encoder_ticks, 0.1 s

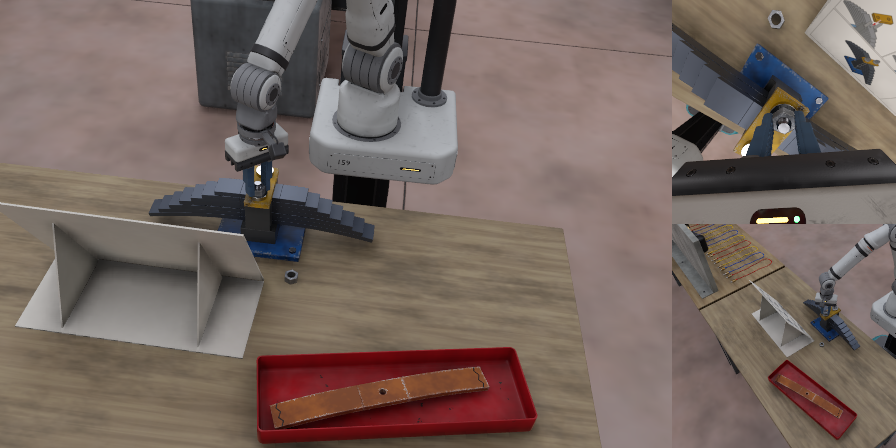R joints 26 15 119 0 47 113, 447 -193 155, -1 0 -100, 65 -76 0, 24. Torso joints 480. Base. Camera 1531 17 1059, -74 -4 -67, -10 99 6
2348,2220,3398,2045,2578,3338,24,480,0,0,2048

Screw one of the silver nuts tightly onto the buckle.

2348,2220,3400,2046,2576,3485,0,480,0,0,2048
